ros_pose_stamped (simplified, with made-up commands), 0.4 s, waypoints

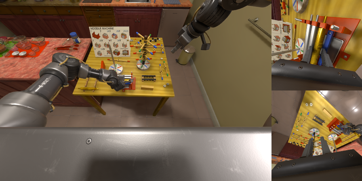R 568 -222 430, 35 18 -92, -70 71 -12, 26. L 613 115 75, 70 -2 -71, -71 2 -70, 31. Base. Head 0 60. Camera 117 0 753, 50 0 -87, 0 -100 0
right_pose: {position: {x: 0.5683, y: -0.2220, z: 0.4304}, orientation: {x: -0.383, y: 0.902, z: 0.017, w: 0.199}}
right_gripper: {position: 0.0258}
left_pose: {position: {x: 0.6131, y: 0.1146, z: 0.0754}, orientation: {x: -0.647, y: 0.662, z: -0.270, w: 0.265}}
left_gripper: {position: 0.0311}
base: {forward: 0.0000, left: 0.0000, turn_left: 0.000}
head: {pan: -0.001, tilt: 1.048}

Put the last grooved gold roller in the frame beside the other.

right_pose: {position: {x: 0.5681, y: -0.2218, z: 0.4306}, orientation: {x: -0.389, y: 0.900, z: 0.015, w: 0.197}}
left_pose: {position: {x: 0.6027, y: 0.1145, z: 0.0934}, orientation: {x: -0.644, y: 0.666, z: -0.264, w: 0.268}}
head: {pan: 0.001, tilt: 1.048}
